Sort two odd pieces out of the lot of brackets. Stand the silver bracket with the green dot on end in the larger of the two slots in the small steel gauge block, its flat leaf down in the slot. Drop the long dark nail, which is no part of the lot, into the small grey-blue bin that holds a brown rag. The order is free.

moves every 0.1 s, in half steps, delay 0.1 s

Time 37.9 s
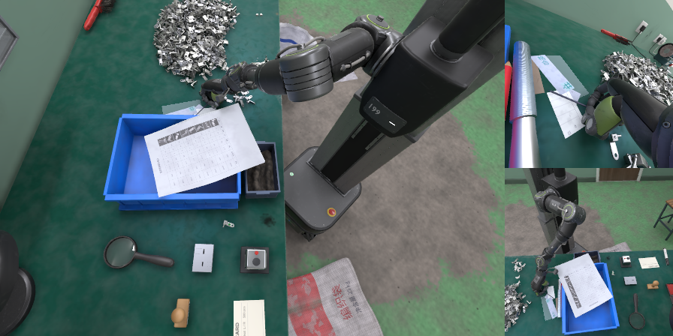C566 R476686394483596480430502571000t519541594i523556595m506550564r488547559l475544554e533589340

hold
hold
R500502500t500503501i501496497m500500499r500501498l500501499
R500504500t500502501
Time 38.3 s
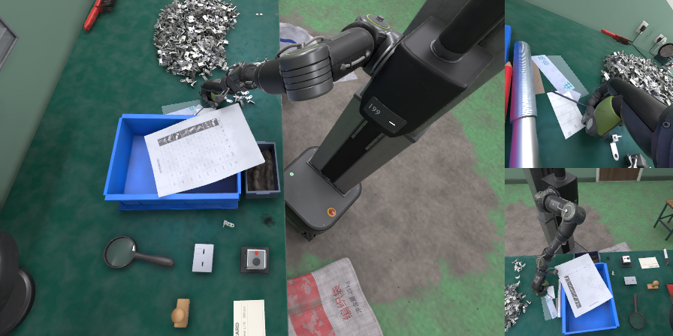C566 R476686394483597480430502571000t519541594i523556595m506550562r488546557l475544552e533589340

R500504500
R502500500t500501501i500497497
R502498500l499501500
R502494500t500500502
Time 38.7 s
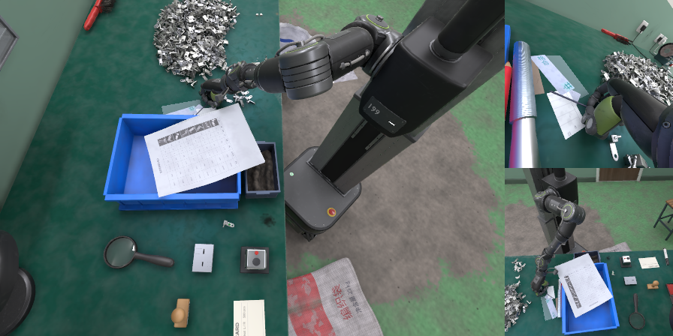C566 R476686394483597480430503571000t519541594i522557595m506550561r488547556l475545551e533589341

R502488500
R502486500t500499502i501498498m500500501r500500501l500500501
R502486498m500500502r500500502
R500486498t500501500m500500503l501499502
